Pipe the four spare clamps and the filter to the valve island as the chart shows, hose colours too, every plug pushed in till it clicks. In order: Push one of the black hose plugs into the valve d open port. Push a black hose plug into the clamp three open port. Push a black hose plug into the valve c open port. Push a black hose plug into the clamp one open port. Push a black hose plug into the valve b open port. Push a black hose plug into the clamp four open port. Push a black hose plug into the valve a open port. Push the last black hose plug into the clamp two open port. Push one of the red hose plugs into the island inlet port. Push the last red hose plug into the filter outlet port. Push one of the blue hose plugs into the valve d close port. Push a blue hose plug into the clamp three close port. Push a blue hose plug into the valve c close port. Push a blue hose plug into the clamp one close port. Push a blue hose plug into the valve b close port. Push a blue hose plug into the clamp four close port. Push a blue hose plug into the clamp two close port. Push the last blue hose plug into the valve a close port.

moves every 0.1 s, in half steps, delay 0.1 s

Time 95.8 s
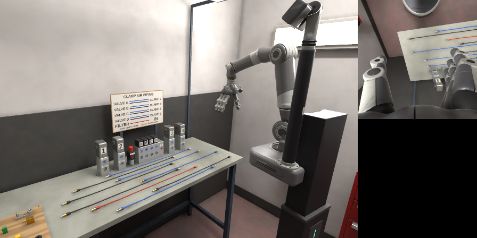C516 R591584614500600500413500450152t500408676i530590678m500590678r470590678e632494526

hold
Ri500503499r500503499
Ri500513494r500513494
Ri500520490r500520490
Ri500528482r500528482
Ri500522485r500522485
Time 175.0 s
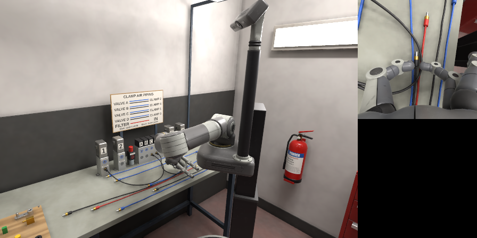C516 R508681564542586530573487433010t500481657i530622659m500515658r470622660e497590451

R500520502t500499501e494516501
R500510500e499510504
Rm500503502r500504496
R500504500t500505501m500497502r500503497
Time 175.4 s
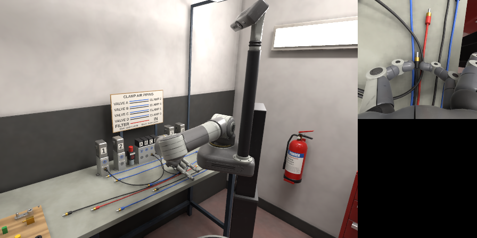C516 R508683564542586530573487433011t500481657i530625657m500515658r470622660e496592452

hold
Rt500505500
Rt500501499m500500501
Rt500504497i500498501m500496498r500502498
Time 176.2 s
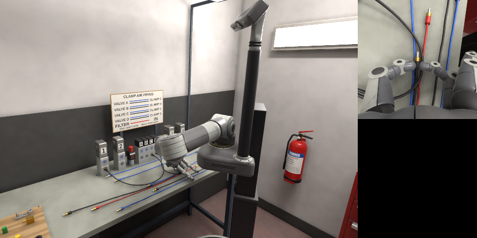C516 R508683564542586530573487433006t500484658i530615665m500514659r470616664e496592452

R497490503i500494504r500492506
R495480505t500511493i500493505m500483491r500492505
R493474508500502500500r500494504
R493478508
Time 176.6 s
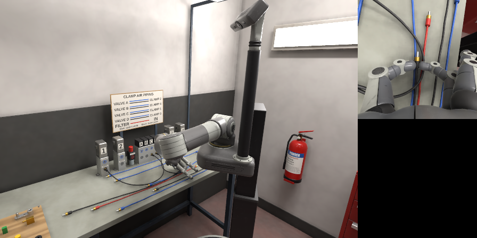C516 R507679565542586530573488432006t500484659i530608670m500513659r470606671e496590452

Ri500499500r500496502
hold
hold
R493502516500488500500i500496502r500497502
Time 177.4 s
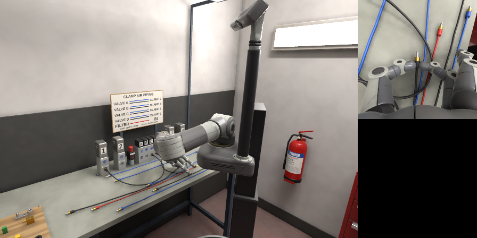C516 R504679574536586537584488447006t500484659i530601674m500513659r470599675e494594454

R489514533500478500500r500498501
R492520520500486500500
R498522509t500509495i500499501m500487494r500498501
R500514502t500503498i500501500m500495498r500499500
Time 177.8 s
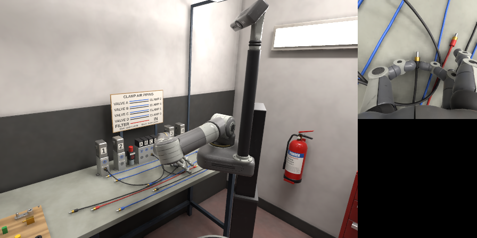C516 R502683579533586539589486457006t500484659i530596675m500513660r470600674e492598457

Rt500499500m500501500r500498501
Rt500498500m500502500
Rt500496500m500504500
Rt500495500m500505500
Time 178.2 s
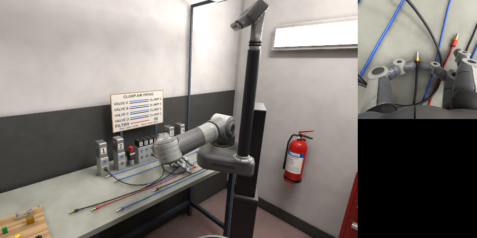C516 R502683579534586539589485457009t500483659i530597676m500515660r470601673e491598457

Rm500503500
Rt500497500r500497502
Rr500496502
hold
R502506498r500495503
R498506490r500495503
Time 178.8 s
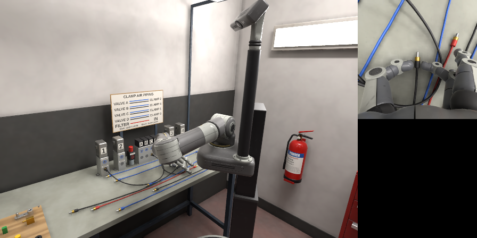C516 R502683579534586539589485457016t500479659i530597676m500518660r470601673e491598457

R494504481r500494503
R491504475
R489504478r500493503
R493504485
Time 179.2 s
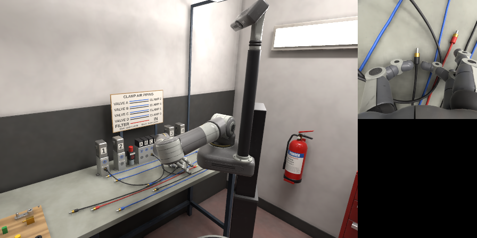C516 R500683575533586539589485458016t500479659i530597676m500518660r470601674e494597454

Rr500492504
R497504497503502505500
Rr500492504
R498506498
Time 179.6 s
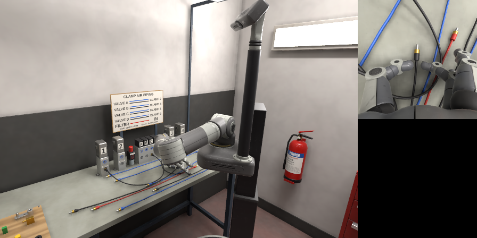C516 R500683574533586540590485458016t500479659i530597676m500518660r470600674e495597453

R500512498503504505500
R501516496503506505500t500505499i500528481m500496500r500521486
R501516496t500506499m500495500r500523484
Rr500522485
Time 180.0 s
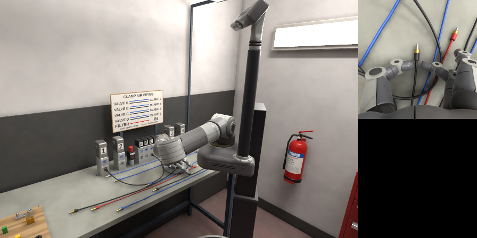C516 R500684574534586539589484457013t500480658i530610669m500516660r470609669e494597454

Rt500503501m500495500
Rt500502501m500495500
Rt500502501m500495500
Rt500502501m500495500
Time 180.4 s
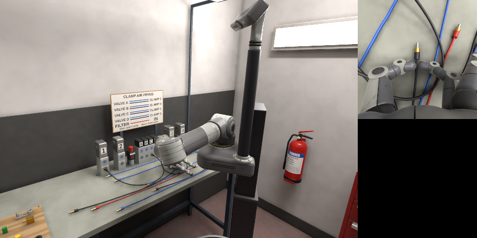C516 R500685574532586540589488456002t500486657i530625657m500511660r470624658e495597453

Rt500503501m500495500
Rm500494500
Rt500499501m500498499
Rt500507496i500496503m500485491r500497503
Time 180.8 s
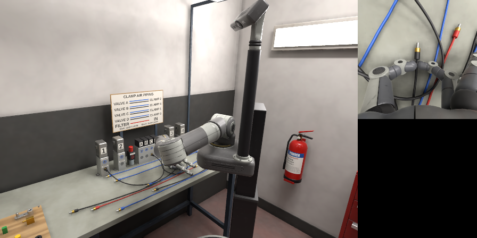C516 R500684574531586540589488456000t500486658i530625657m500509662r470624657e495597453

Rt500515490i500493506m500474480r500493506
R502504500t500521486i500493506m500467472
R502494500i500492506r500492507e503504497
R500482500i500492506e507498492
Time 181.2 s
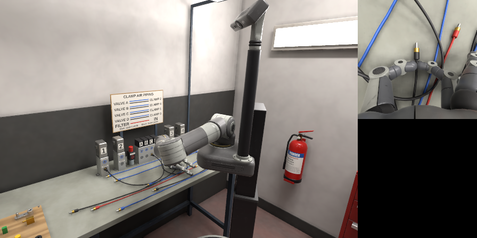C516 R500684573532586540589487456000t500487657i530618662m500508661r470622660e495597453

R500468500t500520486i500492506m500466472r500492506e505486495
R502458500t500518488i500492505m500470476r500492506e505478493
R502456500t500515491i500492505m500474481r500492506e505482495
R500462500t500512493i500492505m500478485r500492505e503482497
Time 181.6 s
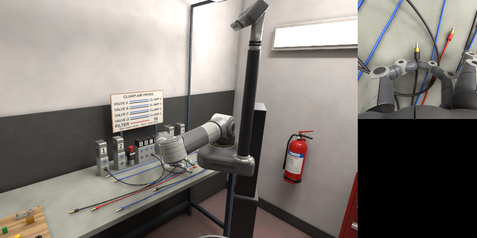C516 R500677573532586540589488456000t500488657i530609669m500508662r470612668e497593451

R500478500t500510494i500492505m500481487r500495503
Ri500492505
Rt500510494i500495503r500497502
hold
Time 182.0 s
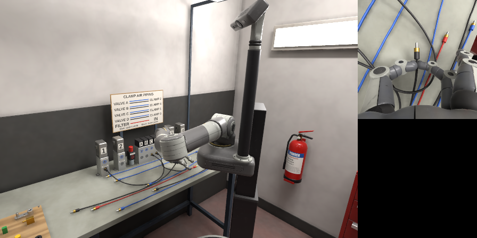C516 R500673573532586540589488456000t500488657i530600675m500508662r470606672e497592451

hold
R486482503500488498500i500501499r500500499
R471464506499476494500
R457456507498466492500t500511494i500500499m500479486r500501499
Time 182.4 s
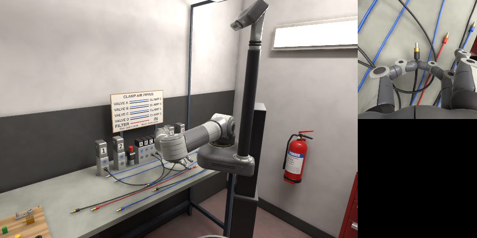C516 R498670574530586542591486462000t500488658i530598675m500508662r470602673e498591450

R449454511498458490500t500513492i500498500m500476483r500496502e512502489
R445462512499454488500t500515490i500497501m500473479r500494503
R445476510500454490500t500517489i500497501m500470477r500495502
R445490510502454489500t500519487m500468473r500496502
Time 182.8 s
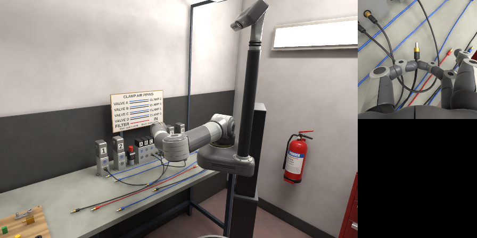C516 R486661576523584549597478493000t500488658i530597675m500508662r470599675e500591448

R445500512504454489500t500521485m500465470r500496501
R445506512504454489500e507530496
R445508510504454491500t500521485r500498501e508534498
R443512512505454493500
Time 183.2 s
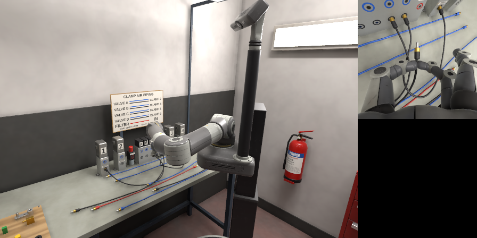C516 R473661579511582557591469527000t500488658i530595676m500508662r470594676e501597448

R444518514505456493500
R445532522505464493500t500522484
R449546527505472497500
R463548526502484500500e484542522
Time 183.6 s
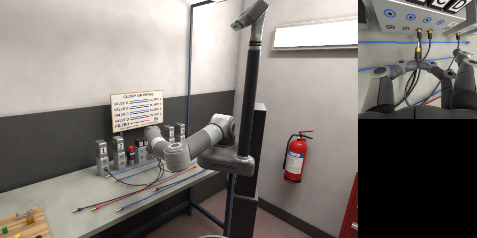C516 R461667583498579561577462552000t500488658i530595676m500508662r470595676e499604450

R480538521e484526520
R494522511e492512510
Rt500521485i500499501m500466472r500499500
Rt500519487i500498501m500468475
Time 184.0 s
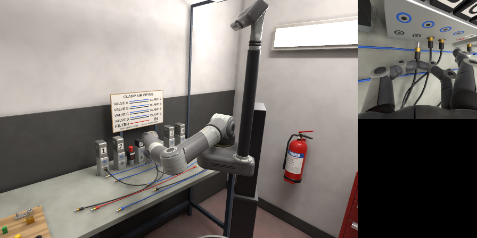C516 R456674587496579561574462555000t500488658i530595676m500508662r470595676e497608453

Rt500516490i500495502m500473480r500495502
Rt500513492i500494502m500477485r500494502
Rt500511492i500497501m500480486r500497501
Rt500512492i500501500r500501500
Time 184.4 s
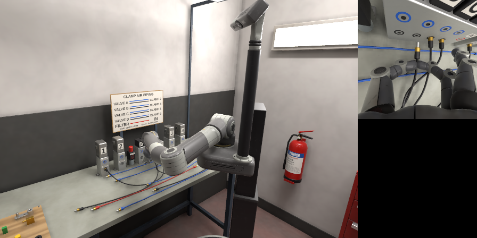C516 R457674586495579561574462555000t500487659i530590678m500508663r470590678e497608453

Ri500503499r500504499
Ri500503499
Ri500502499r500502499
Ri500502499
